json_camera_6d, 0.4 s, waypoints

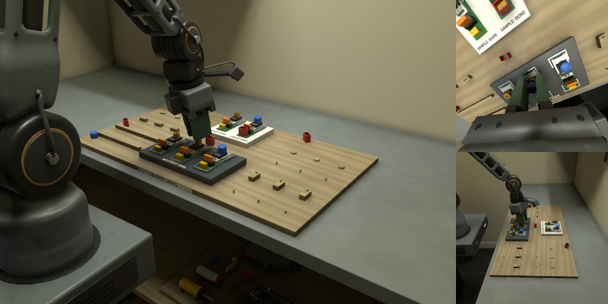R -59 -45 911, 18 84 51, 50 37 -78, 17. Base. Camera 426, -2 -90 -43
{"arm": {"position": [-0.059, -0.045, 0.911], "rotation": [0.845, -0.398, 0.356, 0.504, 0.371, -0.780], "gripper": 0.017}, "base": [0.000, 0.000, 0.000]}

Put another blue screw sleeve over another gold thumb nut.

{"arm": {"position": [-0.056, -0.040, 0.915], "rotation": [0.853, -0.357, 0.381, 0.504, 0.369, -0.781], "gripper": 0.011}, "base": [0.000, 0.000, 0.000]}
